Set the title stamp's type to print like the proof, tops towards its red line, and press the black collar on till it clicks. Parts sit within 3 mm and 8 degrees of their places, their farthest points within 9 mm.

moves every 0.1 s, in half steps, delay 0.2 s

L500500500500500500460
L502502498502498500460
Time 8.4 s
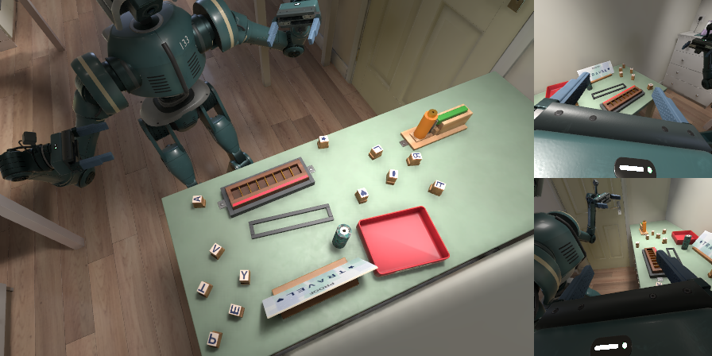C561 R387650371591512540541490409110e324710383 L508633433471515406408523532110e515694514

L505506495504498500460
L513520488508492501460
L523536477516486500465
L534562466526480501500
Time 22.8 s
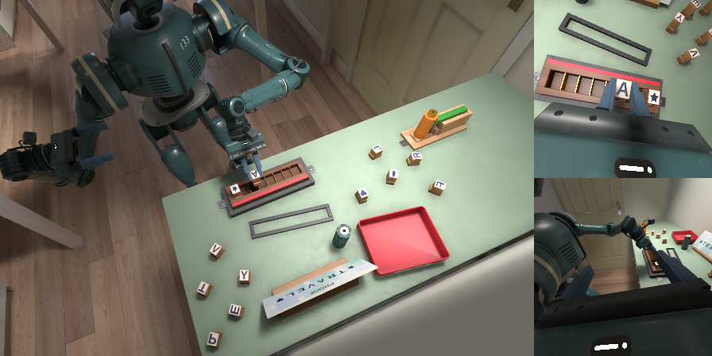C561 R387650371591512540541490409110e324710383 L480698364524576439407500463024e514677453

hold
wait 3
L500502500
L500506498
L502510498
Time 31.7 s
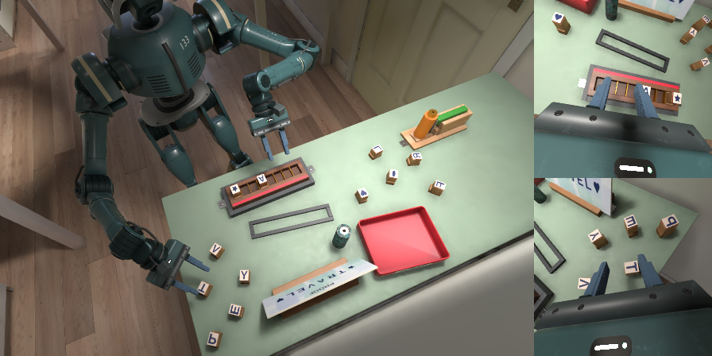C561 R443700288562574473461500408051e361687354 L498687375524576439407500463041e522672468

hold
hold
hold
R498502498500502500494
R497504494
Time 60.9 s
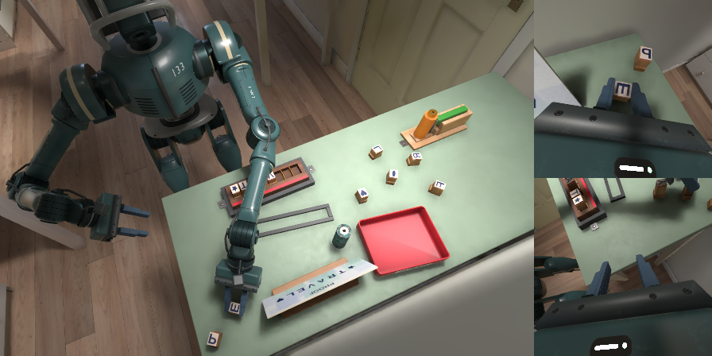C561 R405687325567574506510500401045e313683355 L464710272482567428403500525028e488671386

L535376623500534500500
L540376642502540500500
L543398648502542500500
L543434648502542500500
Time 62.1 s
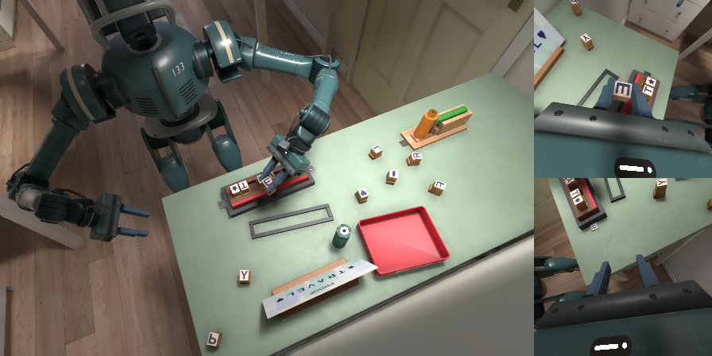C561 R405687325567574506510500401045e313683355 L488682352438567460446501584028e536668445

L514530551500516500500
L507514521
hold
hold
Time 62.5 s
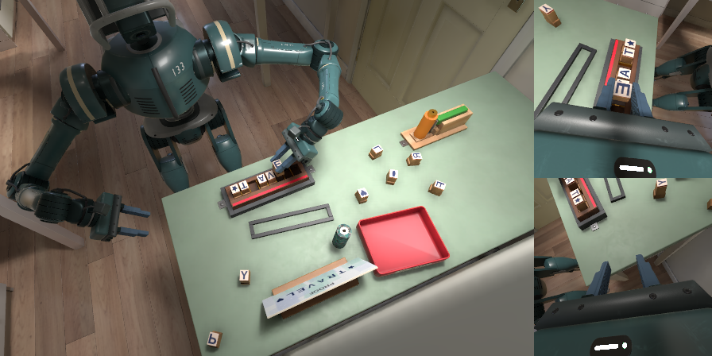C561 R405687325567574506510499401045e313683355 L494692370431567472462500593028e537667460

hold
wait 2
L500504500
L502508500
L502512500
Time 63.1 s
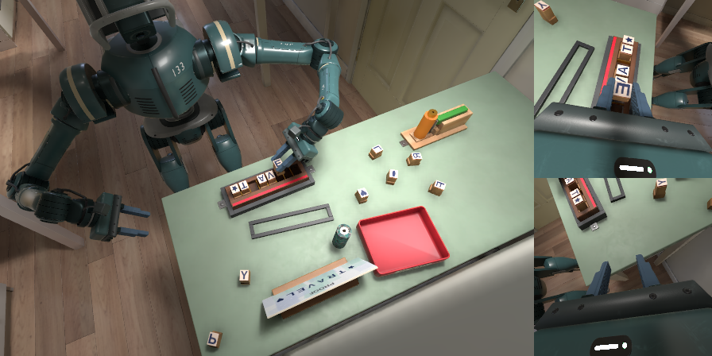C561 R405687325567574506510499401045e313683355 L494693371431567472463500593028e537667461

L502512500
L500510500
L500510500500502500500
L500510500
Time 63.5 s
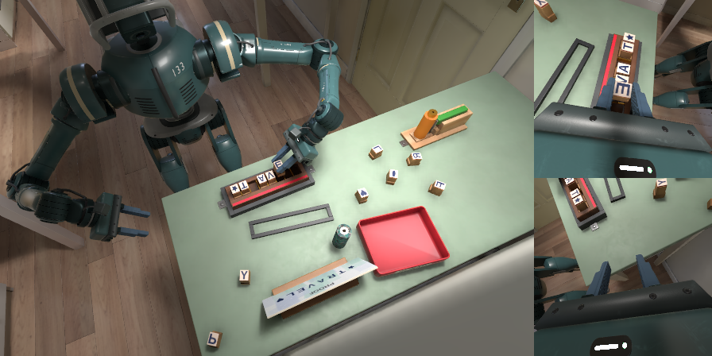C561 R405687325567574506510499401045e313683355 L495695371431567472463500593028e537667461

L500510500
L500510500
L500512500
L500512500
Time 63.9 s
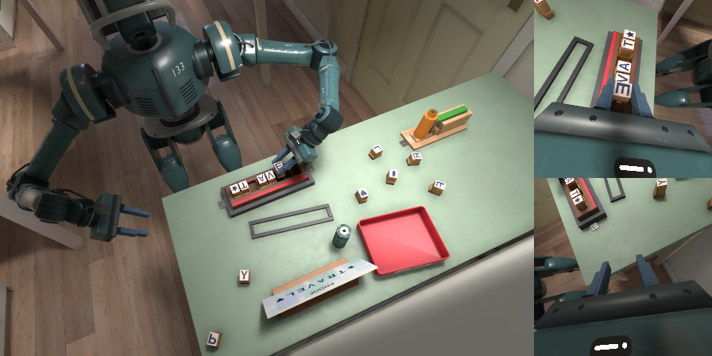C561 R405687325567574506510500401045e313683355 L495697371431567473464500593028e537668461

L500510500
L500510500
L500510500
L500510500e500496504
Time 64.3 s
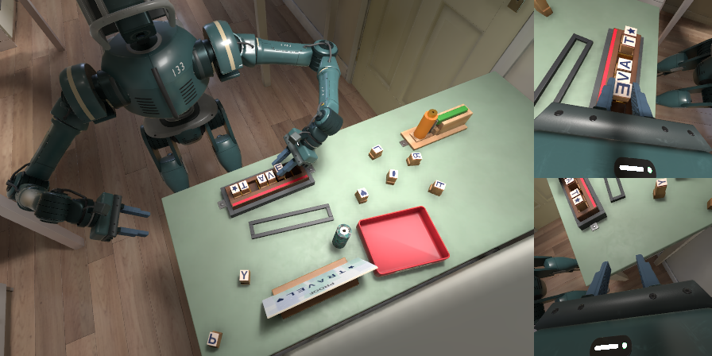C561 R405687325567574506510500401045e313683355 L495700371431567473464500593028e537669461

L500510500e500496504
L500510500e500498502
L500512500
L500500500
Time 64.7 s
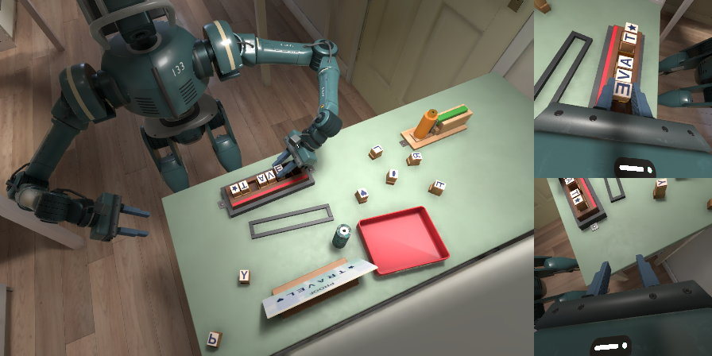C561 R405687325567574506510500401045e312683355 L495702371431567473464500593028e537668461

hold
hold
hold
hold
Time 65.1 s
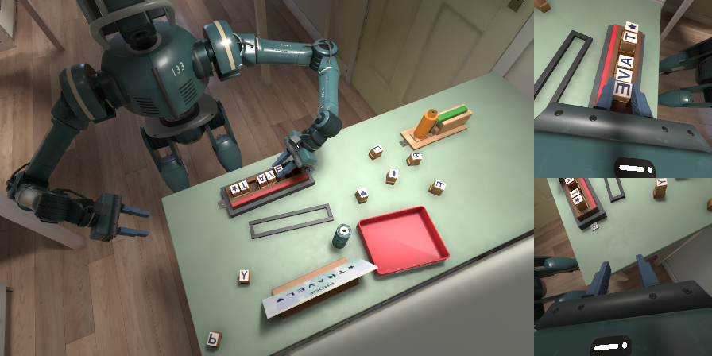C561 R405687325567574506510500401045e312683355 L495702371431567473464500593028e537668461

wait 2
L498496500
L498494500500498500500
L498498500
L498504500
L498510500
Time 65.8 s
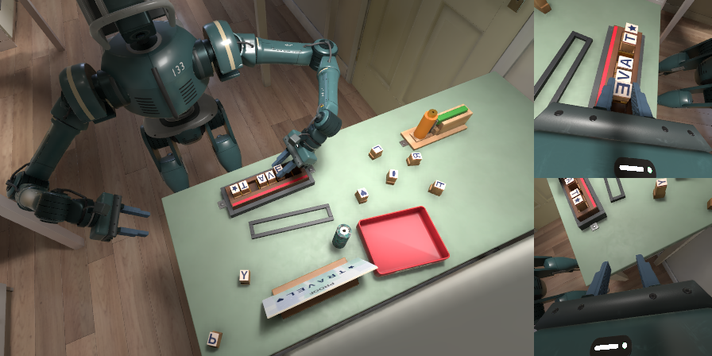C561 R405687325567574506510499401045e312683355 L494701371431567472463500593028e537668461

L500510500
L500512500
L500510500
L500510500
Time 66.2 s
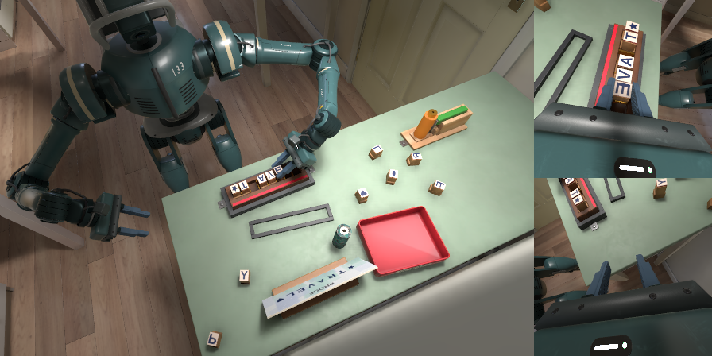C561 R405687325567574506510500401045e312683355 L494703371431567472463500593028e537668462

L500510500
hold
hold
hold
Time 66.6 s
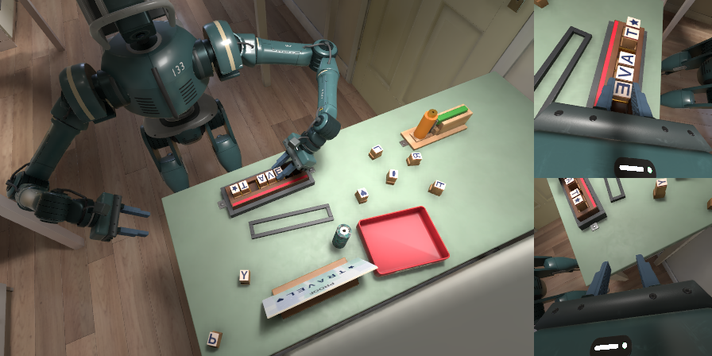C561 R405687325567574506510500401045e312683355 L494705371431567472463500593028e536669462

L500498500500500502517
hold
L500498500500500500500
hold
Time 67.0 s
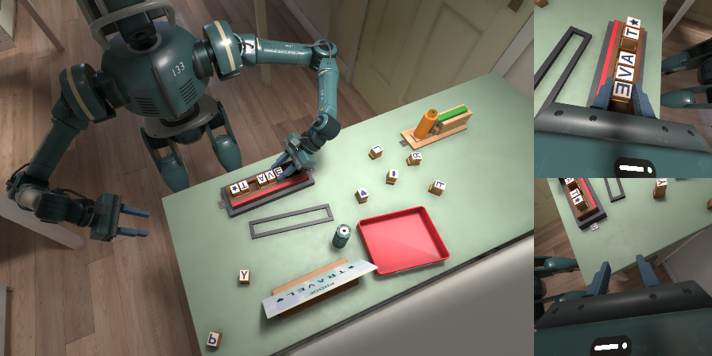C561 R405687325567574506510500401045e312683355 L494705371431567472463500593039e536669462

hold
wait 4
R500496500 L500496500
R500484500e500484500 L500484500e500484500
R500466500e500466500 L500468500e500466500
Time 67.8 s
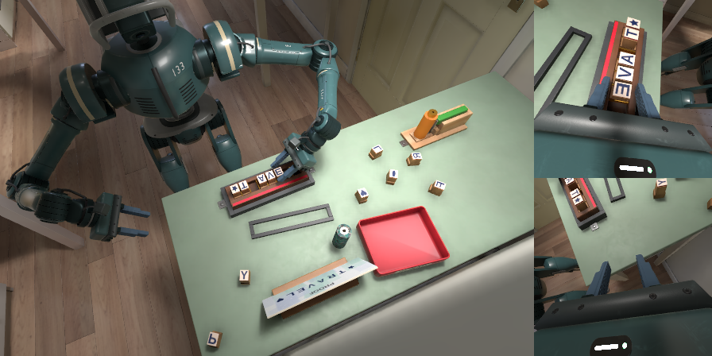C561 R405687325567574506510499401045e312683355 L494705371431567472463500593045e536669462

R500452500e500454500 L500454500e500456500
R500446500e502452498 L500446500e500454500
R500450500e502454498 L500448500e500454500
R500454500e500456500 L500454500e500456500
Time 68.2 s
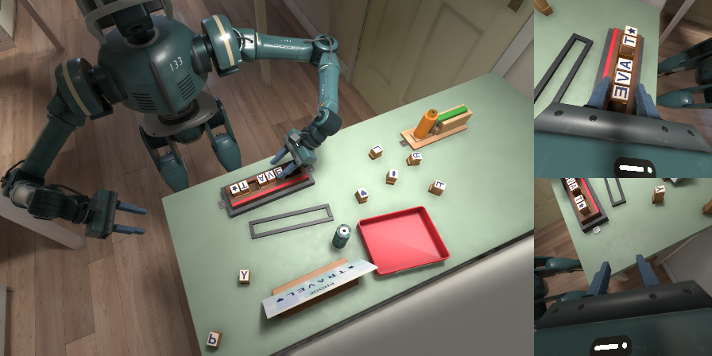C561 R405680325567574506510499401045e313677354 L494699371431567472463500593045e536663462

R500458500e500456500 L500458500e500456500
R500462500e498458502 L500462500e500456500
R500474500e497464504 L500474500e500462500
hold
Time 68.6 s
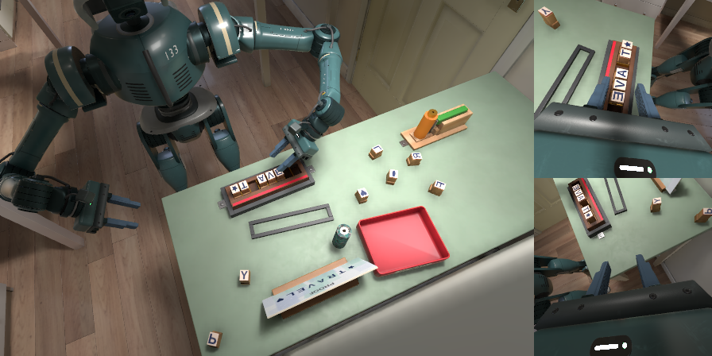C561 R405670325567574506510500401045e313667354 L494688371431567472463500593045e536654462

hold
L500500500
hold
hold
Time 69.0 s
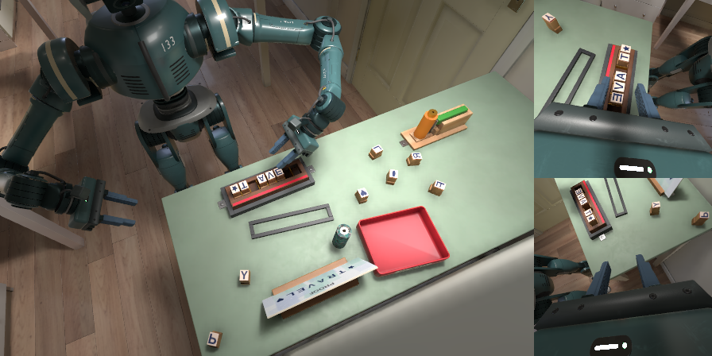C561 R405667325567574506510500400045e312663355 L494685371431567472463500593045e536649462

R500498500
B500502499
B499505497
B498508494
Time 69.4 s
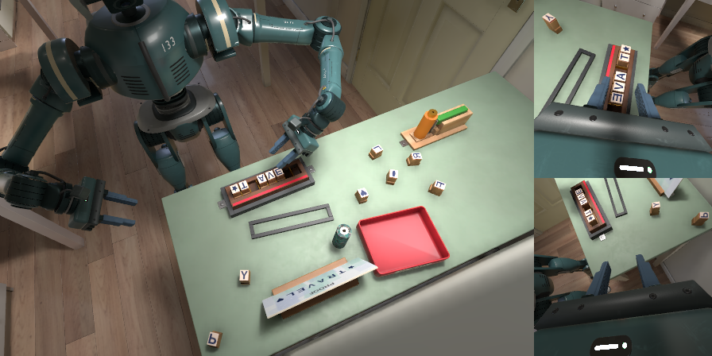C561 R405667325567574506510499401045e312663355 L494685371431567472463500593045e536649462

B497512492
B496515491
B495518489
B495520487
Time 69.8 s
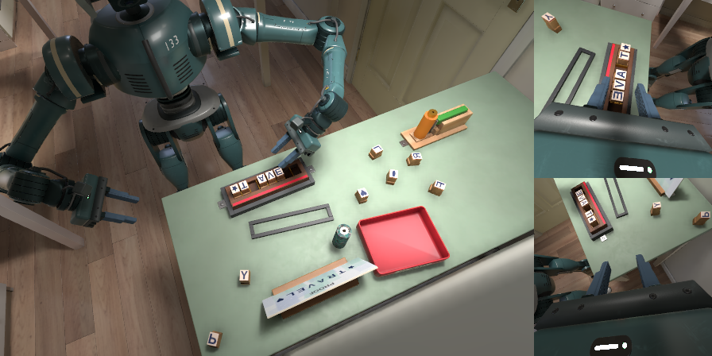C561 R406667327567574505508500400045e314663358 L496685372430567474465500594045e539649462

B495523485
B494526484
B493529482
B493531480
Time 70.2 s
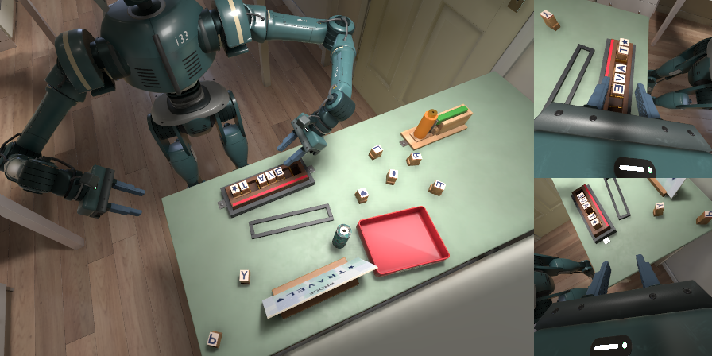C561 R409667332567574503504500400045e317663366 L500685373429567476468500595045e547649462

B493532479
B492534478
B491536477
B491538476
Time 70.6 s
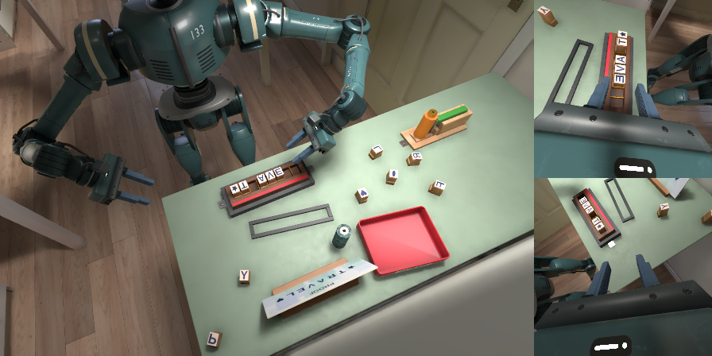C561 R414667340567574499498500400045e324663378 L507685375428567481474500597045e558649461

B491539475
B491540474
B491541474
B491541474
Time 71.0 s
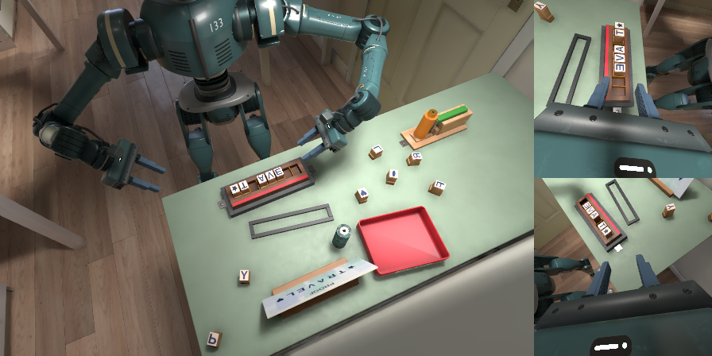C561 R419667349567574494491499400045e332663393 L515685378427567486481500598045e572649459

B491541474
B490541474
B490541474
B491541474
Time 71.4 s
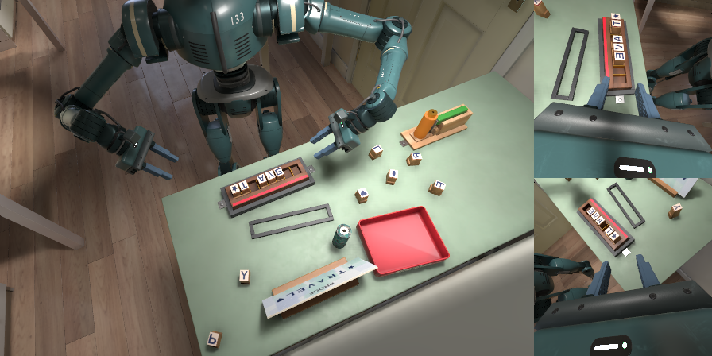C561 R427667357566574489484499401045e343663409 L524685379426567491488500599045e587649456

B491540474
B491538475
B492537476
B492536478
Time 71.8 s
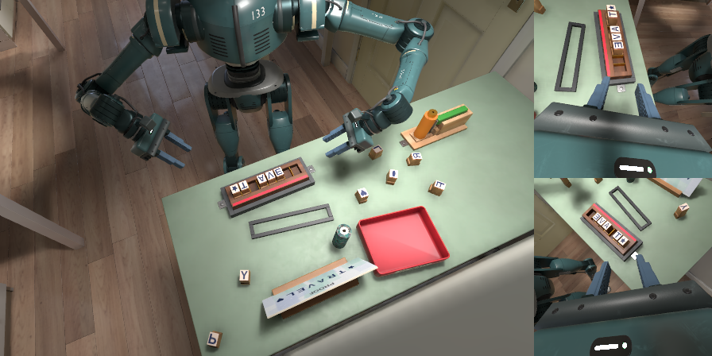C561 R434667366565574484476500403045e355663423 L533685380426567497496500600045e601649452

B492534479
B492532480
B493529481
B494527482
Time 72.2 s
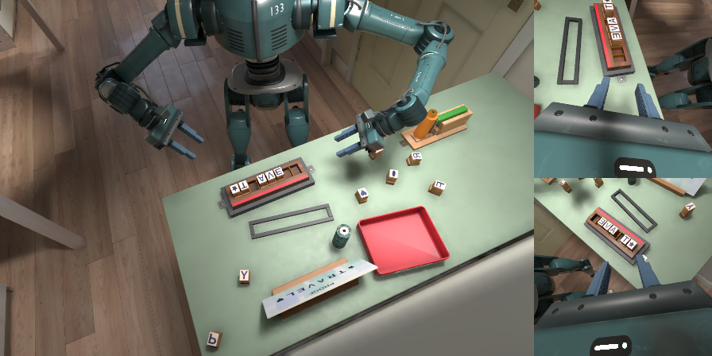C561 R442667372564574479470499405045e366663435 L541685380426567502502500600045e614649447

B494525484
B495522486
B495519488
B496516489
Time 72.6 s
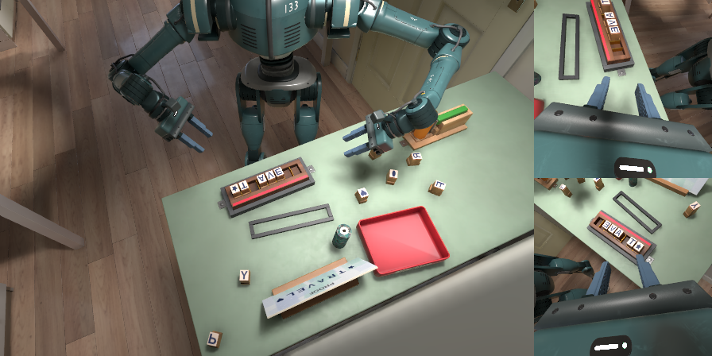C561 R447667377563574476465500406045e375663444 L547685380426567506507500600045e624649443

B497514491
B498510493
B498507496
hold
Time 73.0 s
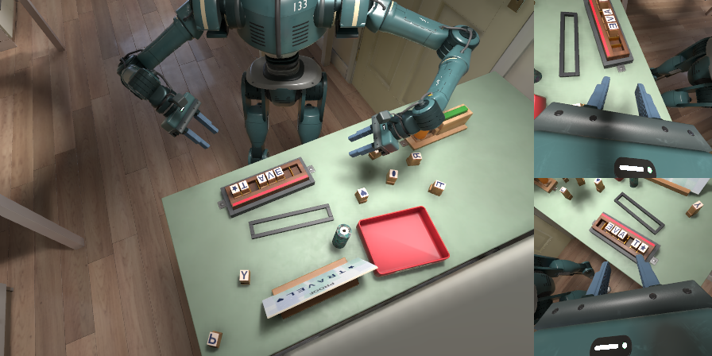C561 R450667380562574474463499407045e381663449 L550685379426567508510500599045e629649440

hold
hold
hold
hold
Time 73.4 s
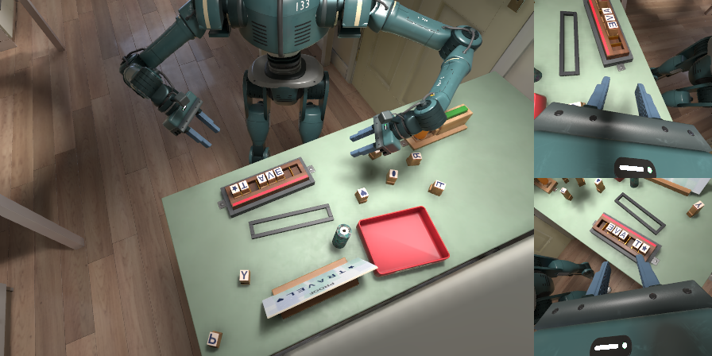C561 R451667380562574474462499407045e383663450 L551685379426567508511500599045e631649440

hold
L503506492500496498500
L507516477500490496500
L515538446499476490500
L524556416500462486500
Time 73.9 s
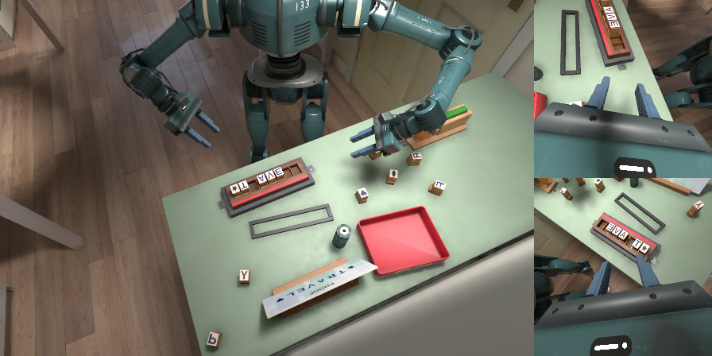C561 R451667380562574474462499407045e383663450 L552686378426567507509500600045e631649440

L528566402502456484500
L528564404502458482500
L522548431500468486500
L513526462499482492500
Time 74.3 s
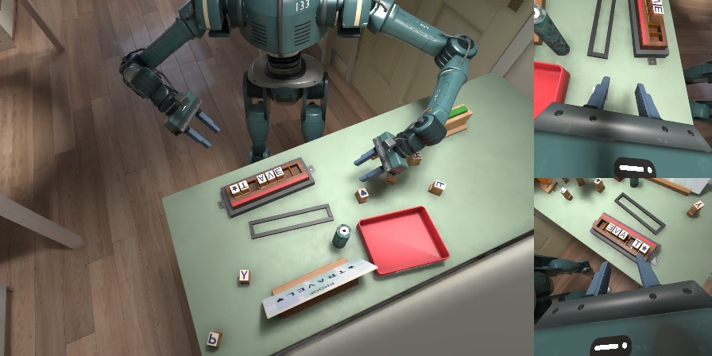C561 R451667380562574474462499407045e383663450 L556697361434574489483499599045e628652435

L506510485500492496500
hold
hold
hold
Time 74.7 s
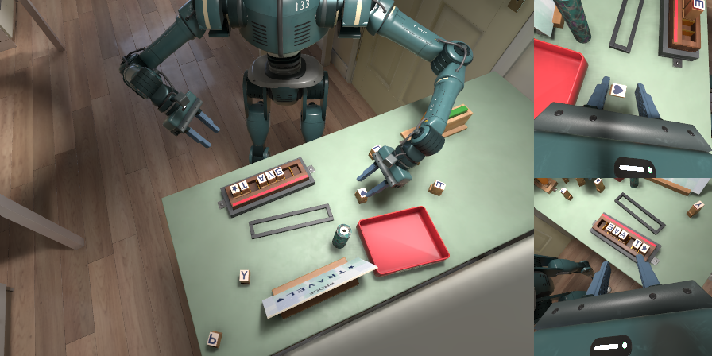C561 R451667380562574474462499407045e383663450 L559703354440578482472500596045e625655432

hold
L500504498
L500512496
L500528496
L500540496
L500542498500500502500
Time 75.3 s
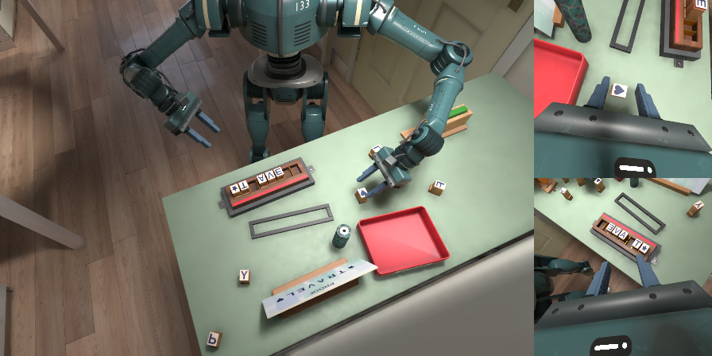C561 R451667380562574474462499407045e383663450 L559704354440578482472500596045e625655431

L502534500500500502476
L500520500
L500510500
L500504500
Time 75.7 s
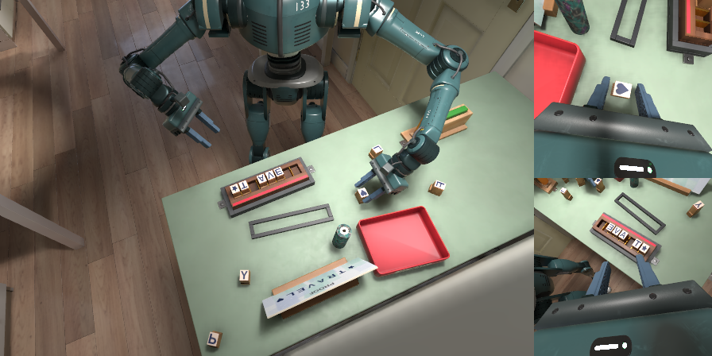C561 R451667380562574474462500407045e383663450 L559712353439578482472500596042e623658431

hold
hold
L500502500500500498492
hold
hold
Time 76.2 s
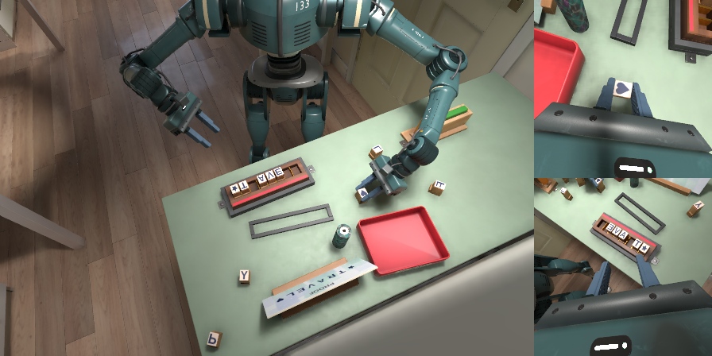C561 R451667380562574474462499407045e383663450 L559713353439577482472500596029e623659431

L494492503
L481476508
L452444522500498500500
L422420538500496500500
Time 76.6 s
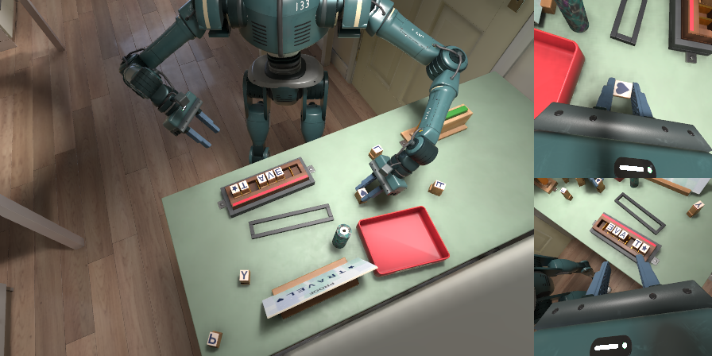C561 R451667380562574474462500407045e383663450 L558712354440578482472500596028e623659431

L393418549500494500500
L374436558500492502500
L367464563502492502500e469504460
L369486563502492502500e456514451
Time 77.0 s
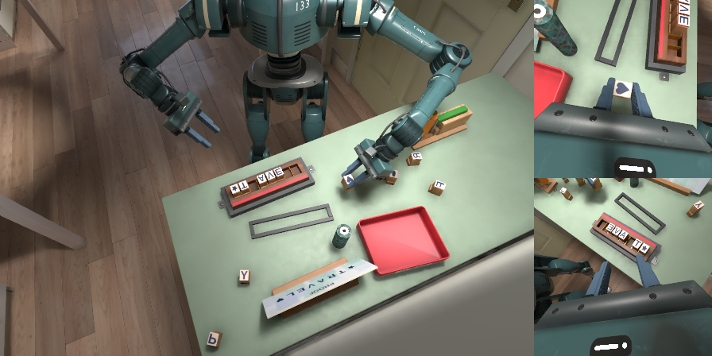C561 R451667380562574474462499407045e383663450 L544698360441578480469501595028e624655430

L384498555500494502500e450520452
L405500544500494502500
L439500528
L467500514
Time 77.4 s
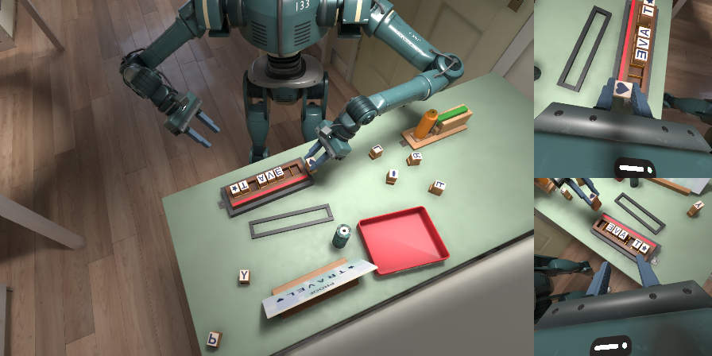C561 R451667380562574474462500407045e383663450 L517694373441578477464500593028e615657420

L489500505
L498500502
hold
hold
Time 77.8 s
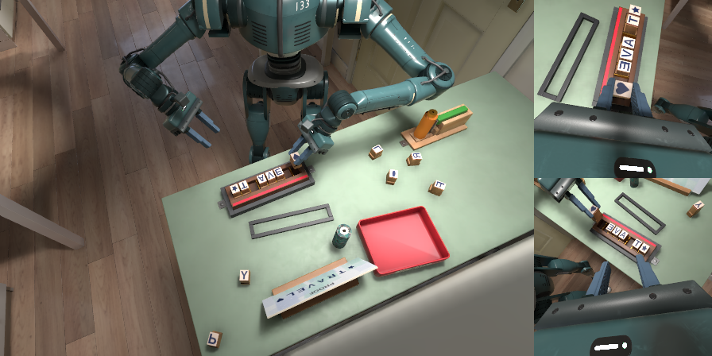C561 R451667380562574474462499407045e383663450 L508693377442578477463500593028e610660416

hold
L502502500
L500508500
L500512500
L500512500
L500510500
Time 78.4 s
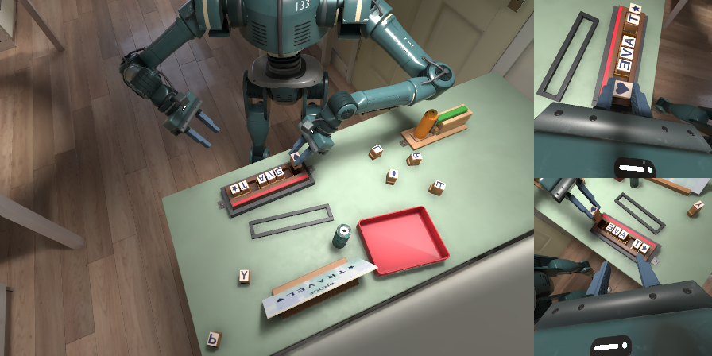C561 R451667380562574474462499407045e383663450 L508694377442578477463500593028e610660417

L500510500
L500510500
L500512500
L500512500
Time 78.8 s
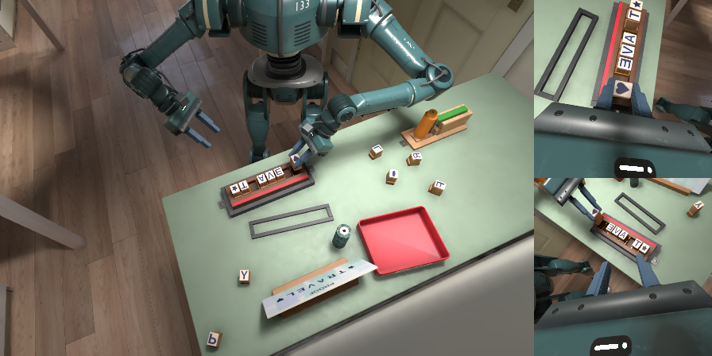C561 R451667380562574474462500407045e383663450 L508697377442578477463500593028e610661417

L500512500
L500510500
L500510500
L500512500
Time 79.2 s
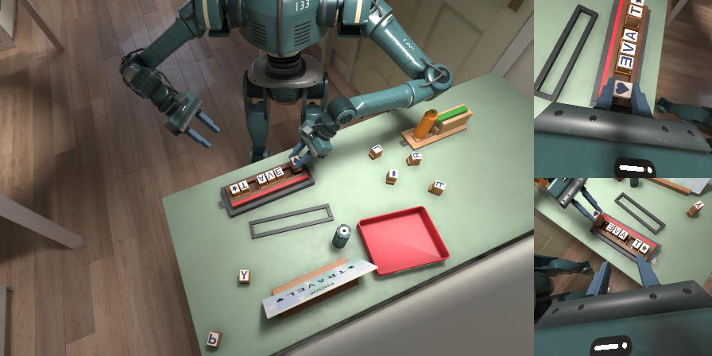C561 R451667380562574474462500407045e383663450 L508699377442578477463500593028e610662418

L500512500
L500512500
L500510500500502498500
L500512500
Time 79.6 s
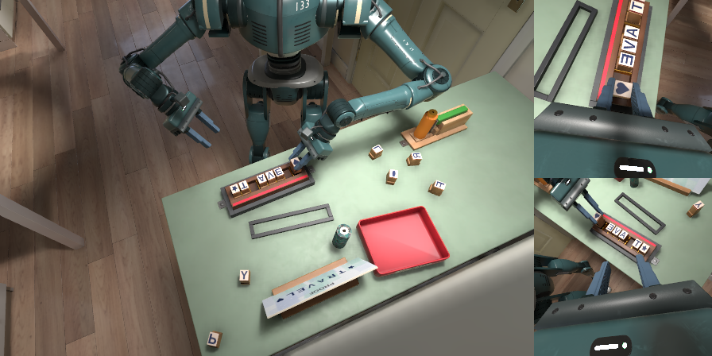C561 R451667380562574474462499407045e383663450 L508702377441578477463500593028e610663418

L500510500500500500500
L500512502
L500510502
L500512500
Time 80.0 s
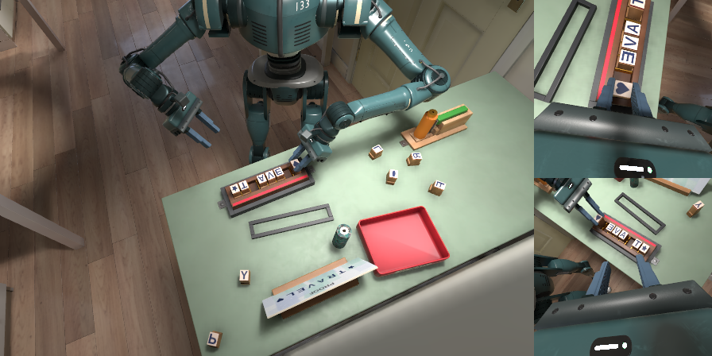C561 R451667380562574474462500407045e383663450 L508704377442578477463500593028e610664418

L500512500
L500508500
L500504500
hold
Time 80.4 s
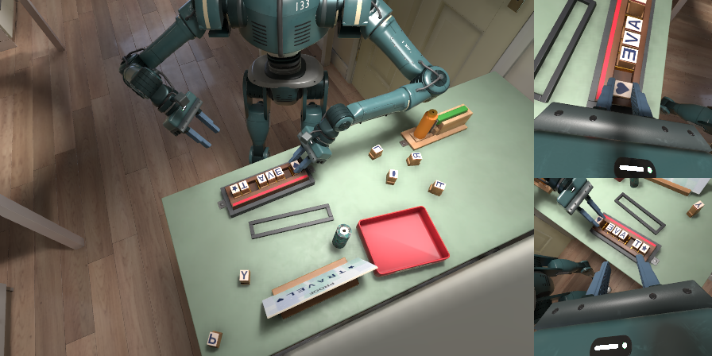C561 R451667380562574474462500407045e383663450 L508706377442578477463500593029e610665419

hold
L500502500500500500517
L500500500
L500490500
L502478500
L504462501500502498500
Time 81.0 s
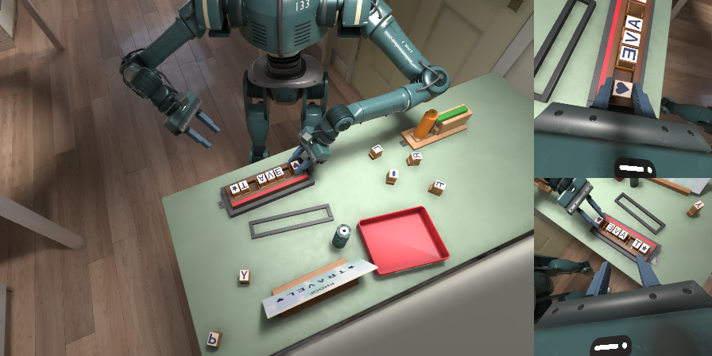C561 R451667380562574474462500407045e383663450 L508706377441578477463500593040e610665419

L512454502500508498500
L539466505501524496500
L569484508501540494500
L600498512501554492500
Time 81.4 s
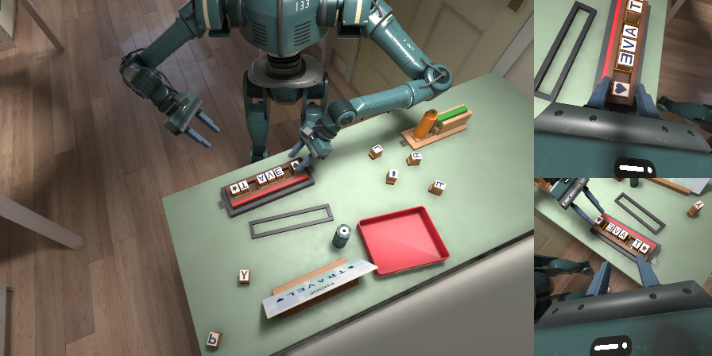C561 R451667380562574474462500407045e383663450 L509700377442578478465500594045e611662418

L619502517501566490500
L633502520501576488500
L641502519499580488500
L647506518497582488500
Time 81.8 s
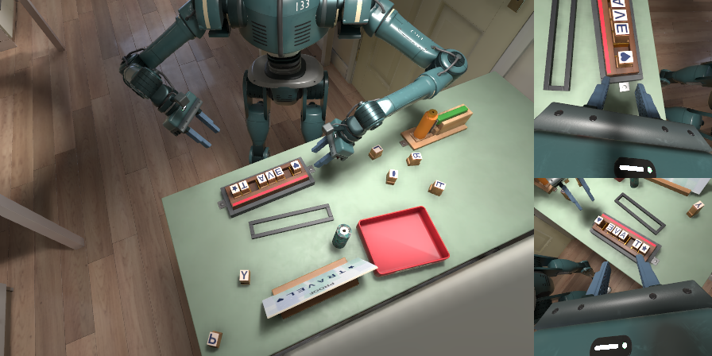C561 R451667380562574474462499407045e383663450 L528698380442582500501501600045e620655425

L649510518497584488500
L651514518495584489500
L653516515493584489500
L655518511491582491500
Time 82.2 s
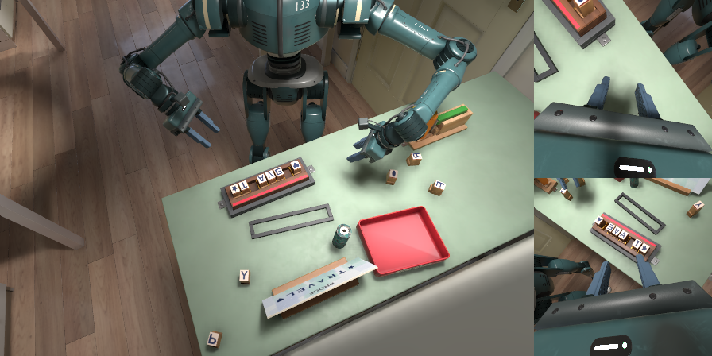C561 R451667380562574474462499407045e383663450 L558699383457586528555501583045e625651430

L652520509491582491500
L638518509491574493500
L618514506491564495500
L581508504493544495500
